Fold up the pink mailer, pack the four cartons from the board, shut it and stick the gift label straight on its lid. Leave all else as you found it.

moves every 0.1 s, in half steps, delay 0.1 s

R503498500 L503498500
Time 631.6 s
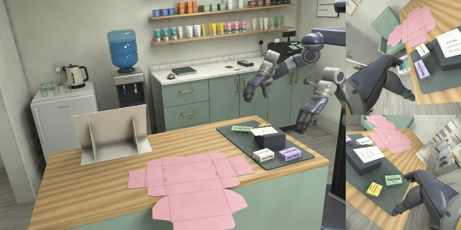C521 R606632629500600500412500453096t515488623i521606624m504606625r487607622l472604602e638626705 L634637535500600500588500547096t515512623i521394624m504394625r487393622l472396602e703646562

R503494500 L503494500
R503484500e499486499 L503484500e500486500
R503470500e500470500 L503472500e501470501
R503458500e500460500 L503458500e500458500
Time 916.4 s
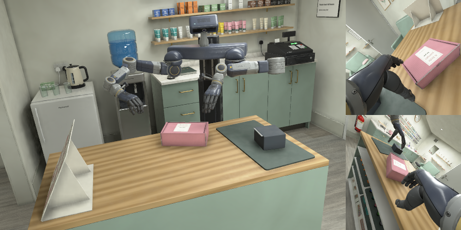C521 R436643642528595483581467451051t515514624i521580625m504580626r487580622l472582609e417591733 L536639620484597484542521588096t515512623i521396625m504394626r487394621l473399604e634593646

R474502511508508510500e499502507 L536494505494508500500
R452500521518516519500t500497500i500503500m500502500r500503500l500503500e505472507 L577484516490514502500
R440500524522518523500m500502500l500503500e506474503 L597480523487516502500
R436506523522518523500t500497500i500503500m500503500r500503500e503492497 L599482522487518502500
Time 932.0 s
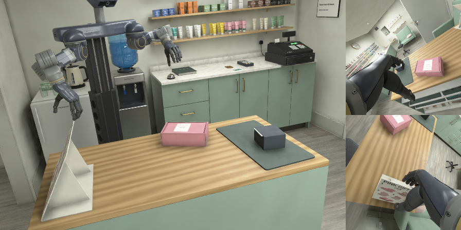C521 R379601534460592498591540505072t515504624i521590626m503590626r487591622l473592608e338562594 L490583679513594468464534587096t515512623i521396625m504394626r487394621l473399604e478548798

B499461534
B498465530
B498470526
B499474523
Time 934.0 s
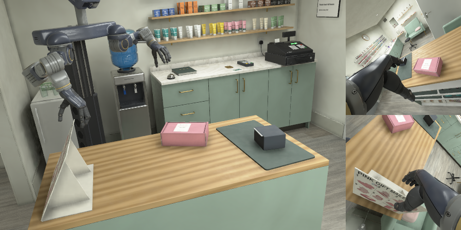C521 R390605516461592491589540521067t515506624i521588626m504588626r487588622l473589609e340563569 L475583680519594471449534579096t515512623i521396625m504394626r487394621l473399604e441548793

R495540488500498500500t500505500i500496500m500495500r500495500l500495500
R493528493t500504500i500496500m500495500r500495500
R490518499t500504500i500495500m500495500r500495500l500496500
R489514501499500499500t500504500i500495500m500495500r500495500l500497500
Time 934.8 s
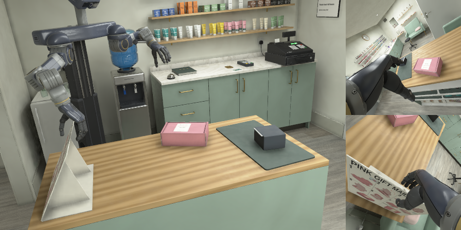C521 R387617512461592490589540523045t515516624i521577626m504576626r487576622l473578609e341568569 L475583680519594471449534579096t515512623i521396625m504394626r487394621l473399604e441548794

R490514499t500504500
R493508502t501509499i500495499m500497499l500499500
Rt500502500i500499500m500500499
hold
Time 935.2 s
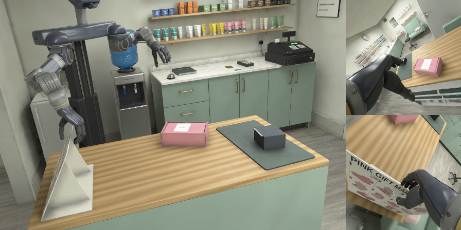C521 R386620512461592490589540522033t515523624i521571625m504572625r487573622l473576609e340570570 L475583680518594471449534579096t515512623i521396625m504394626r487394621l473399604e441548793

Rt500501500i500497500m500496500r500496500l500497500
Rt500504500i500495500m500496501r500495500l500496500
Ri500495500r500495500l500496500
Rt500503500i500495500m500496500r500495500l500495500
Rt500503500i500495500m500495500r500495500l500495500
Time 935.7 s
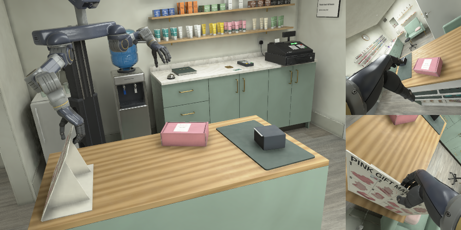C521 R386620512461592490589540523028t515526624i521568625m504569625r487569622l473572609e340570570 L475583680518594471449534579096t515512623i521396625m504394626r487394621l473399604e441548794

Rt500503500i500495500m500495500r500495500l500495500
Rt500503500i500495500m500495500r500495500l500495500
Rt500504500i500495500m500495500r500495500l500495500
Ri500495500m500495500r500495500l500494500
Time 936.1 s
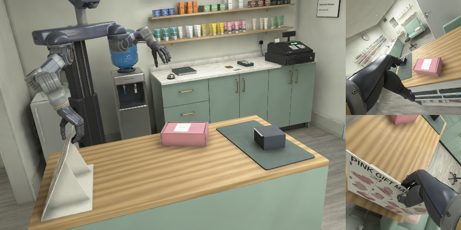C521 R386619512461592490589540523019t516529624i521562625m504563625r487563622l472566609e340570570 L475583680518594471449534579096t515512623i521396625m504394626r487394621l473399604e441548794

Rt499504500i500495500m500495500r500495500l500494500
Rt499504500i500495500m500495500r500495500l500494500
Rt500504500i500494500m500495500r500495500l500494500
Rt500504500i500494500m500495500r500494500l500494500
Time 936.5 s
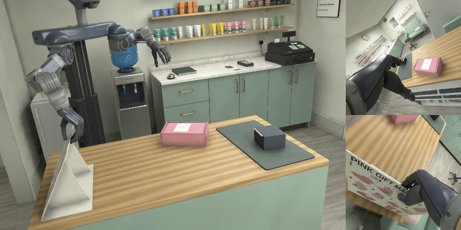C521 R386619512461592490589540523008t515533624i521556626m504557626r487557622l472559609e340570570 L475583680518594471449534579096t515512623i521396625m504394626r487394621l473399604e441548794

Rt500504500i500499499m500495499
Rt500504500i500501499
Rt501507498i500494498l501495500
Rt503522491i499485495m500495497r501496498
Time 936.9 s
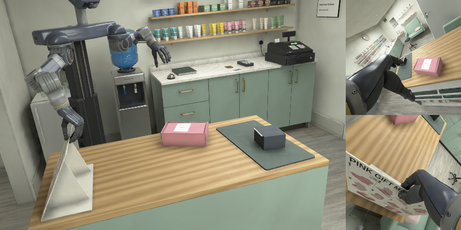C521 R386619512461592490589540523001t515536625i521553625m504552625r487552622l472553610e340570570 L475583680518594471449534579096t515512623i521396625m504394626r487394621l473399604e441548794

Rt505535481i498478490m501490494r501494497l501497499
Rt505539478i497478489m501490494r501493497l502496498
Ri497477488m501490495r501495498
Rr501495498l501497499
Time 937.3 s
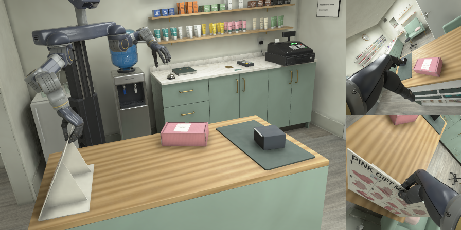C521 R386620512461592490589540523000t516539624i521550625m505551624r487550621l472551610e340570570 L475583680519594471449534579096t515512623i521396625m504394626r487394621l473399604e441548794

Ri497476488r501494498
R500496503
hold
hold
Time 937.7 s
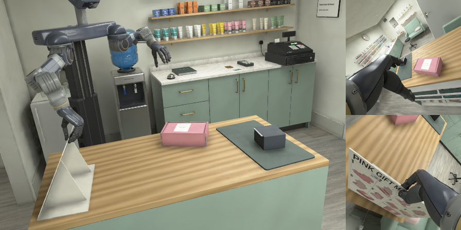C521 R386620512461592490589540523000t516539624i521550626m506550625r487549622l472550609e340570570 L475583680519594471449534579096t515512623i521396625m504394626r487394621l473399604e441548794

hold
R476482497500500494500t505538478r502494497l502498499
R454468491501500490500
R444462490502500489500
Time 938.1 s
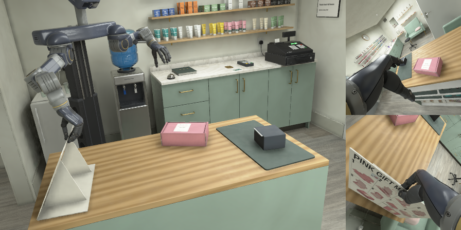C521 R384618512463592491589539523000t516538624i521550626m506550625r487549622l472549609e339570570 L475583680518594471449534579096t515512623i521396625m504394626r487394621l473399604e441548794

R447460493504500487500
R454454491502500489500
R462448495502502491500r500497498l499500500e482472500
R476444508501506493500e473474500
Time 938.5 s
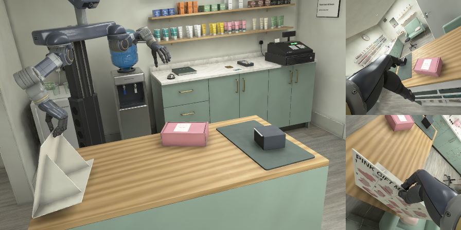C521 R373610509471596493593529524000t516538624i521550626m506550625r488548621l474548608e332567570 L474583680519594471449534579096t515512623i521396625m504394626r487394621l473399604e441548794

R490448523501510496500
R508466545501520499500
R523486564500532500500
R532496575500536500500
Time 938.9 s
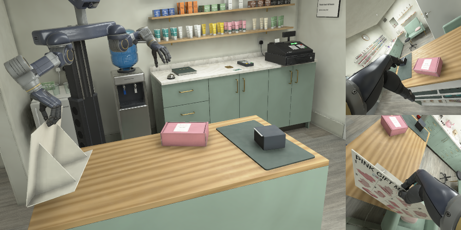C521 R371600513474597496595526516000t516538624i521550626m506550625r487548621l473548608e324565571 L475583679519594471449534579096t515512623i521396625m504394626r487394621l473399604e441548793

R535498578500536500500
R535500578500538500500e473538521
R537500579500538500500e478530518
R537498579500536500500e484524515
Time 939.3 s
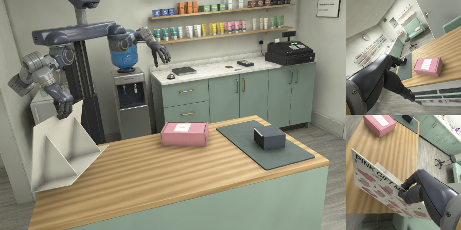C521 R379600530474597503596526488000t516538624i521550626m506550625r487548621l473548608e316575576 L475583680518594471449534579096t515512623i521396625m504394626r487394621l473399604e441548793

R535498578500536500500i497475487r501497499
R535500578501538499500
R534500579501538499500
R534500579501536501500
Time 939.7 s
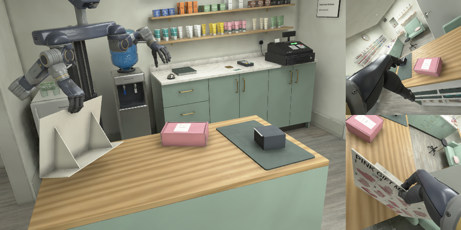C521 R387601547476597509589525462000t516538624i521550626m506550625r488548621l473548608e314581579 L475583680518594471449534579096t515512623i521396625m504394626r487394621l473399604e441548793

R535500578501536501500e519504493
R534500576500538500500e517494491
R534500576501538499500e515474484
R534498576503536500500e518450474
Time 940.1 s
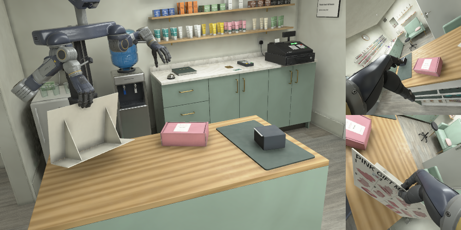C521 R394601564480597516575525439000t516538624i521550626m506550625r488548621l473548608e317583579 L475583680519594471449534579096t515512623i521396625m504394626r487394621l473399604e441548793

R534498576501536501500e527438467
R535500578500538500500e541428467
R535500578500538500500e554418468
R532500578501536499500e564408474
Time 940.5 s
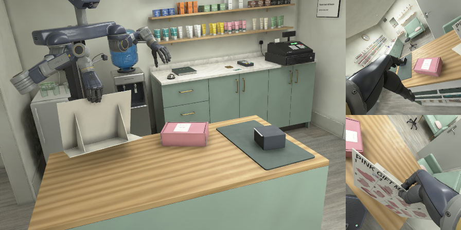C521 R402602581485597521555525421000t516538624i521550626m506550625r488548621l473548608e323570573 L475583680519594471449534579096t515512623i521396625m504394626r487394621l473399604e441548793

R531500571501534499500t504538478m498492496e570414479
R518498543501522499500e552448493
R505496515e520482499
R496498502501502501500i497474486m501495497r501496498
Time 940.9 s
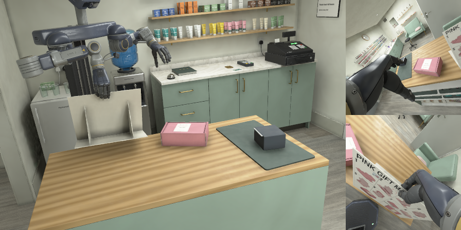C521 R409602595491597523536525410000t516539624i521550626m504550625r488548621l473548608e335554569 L475583680518594471449534579096t515512623i521396625m504394626r487394621l473399604e441548793

hold
hold
hold
hold
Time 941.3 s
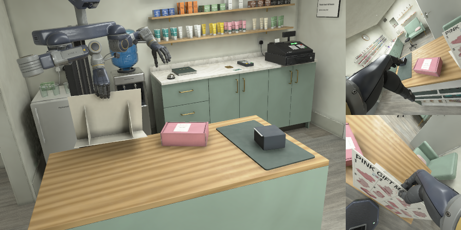C521 R408602595490597524535526410000t516539624i521550626m504550625r488548621l473548609e336553568 L475583680519594471449534579096t515512623i521396625m504394626r487394621l473399604e441548793

hold
R499500501
hold
R497498500
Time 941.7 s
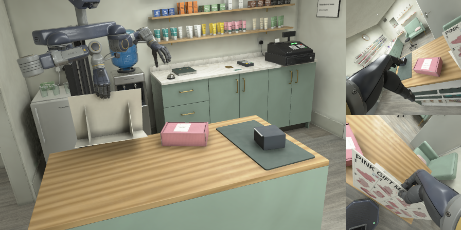C521 R409602595490597524535526410000t516539624i521550626m504550625r488548621l473548609e336553569 L475583680518594471449534579096t515512623i521396625m504394626r487394621l473399604e441548793

hold
hold
R508514491t504538478r500497499
R517532481
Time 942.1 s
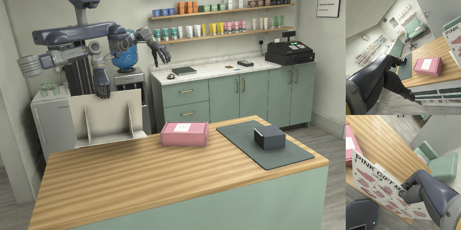C521 R409602595490597524535526410000t516539624i521550626m504550625r488548621l473548609e336553569 L475583680518594471449534579096t515512623i521396625m504394626r487394621l473399604e441548793

R520538478
R517536481
R509530487r501496498l501499500
R504524490503500500500e497508500
